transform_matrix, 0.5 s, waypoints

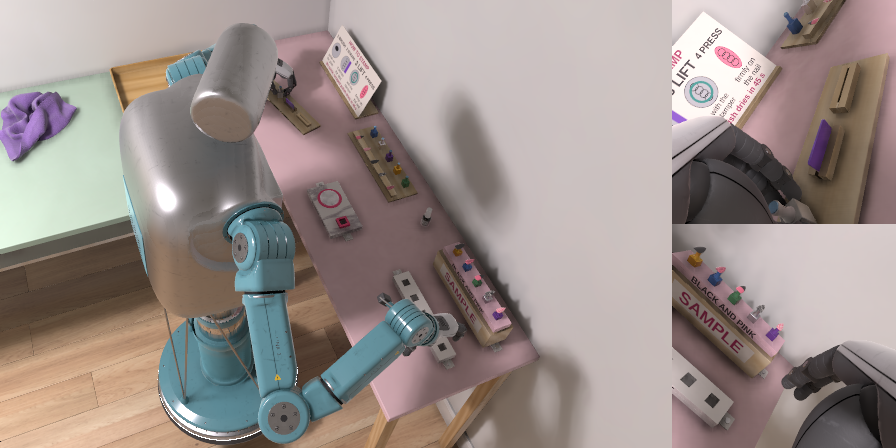R 364 -436 1003, 0 0 -100, 100 0 0, 96, tips 15 -12 123, 24 105 124, 6 106 125. L 404 600 831, 0 0 -100, -92 40 1, 17, tips 15 -31 124, 21 -63 125, 4 -63 125. Base. Camera -157 -846 2213, 30 51 -80, 91 -40 9
right matrix: 0.000 1.000 0.000 0.364 1.000 0.000 -0.001 -0.436 -0.001 0.000 -1.000 1.003; gripper: 0.096; thumb: 0.015 -0.012 0.123; index: 0.024 0.105 0.124; middle: 0.006 0.106 0.125
left matrix: -0.401 -0.916 -0.004 0.404 -0.916 0.401 0.005 0.600 -0.003 0.006 -1.000 0.831; gripper: 0.017; thumb: 0.015 -0.031 0.124; index: 0.021 -0.063 0.125; middle: 0.004 -0.063 0.125
base: 0.000 0.000 0.000

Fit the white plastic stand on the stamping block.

right matrix: 0.000 1.000 -0.001 0.364 1.000 0.000 -0.001 -0.435 -0.001 -0.001 -1.000 1.004; index: 0.023 0.106 0.124
left matrix: -0.402 -0.916 -0.003 0.404 -0.916 0.402 0.005 0.601 -0.004 0.005 -1.000 0.832; gripper: 0.000; thumb: 0.016 -0.044 0.121; index: 0.020 -0.056 0.123; middle: 0.004 -0.060 0.124
